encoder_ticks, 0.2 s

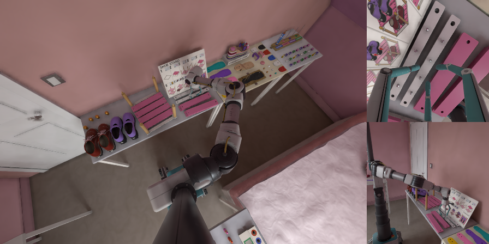R joints 79 49 -108 74 89 -63 -154, 623 -421 42, 0 0 -100, -100 0 0, 52, tips 0 -32 200, 28 16 200, -28 16 200. Torso joints 432. Base. Camera 34 -35 1171, 32 -15 -93, -44 -90 0
2949,2602,824,2890,3066,1334,301,52,0,-32,200,28,16,200,-28,16,200,432,0,0,2048

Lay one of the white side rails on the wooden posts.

2938,2594,824,2879,3064,1343,301,52,0,-32,200,28,16,199,-28,17,200,432,0,0,2048
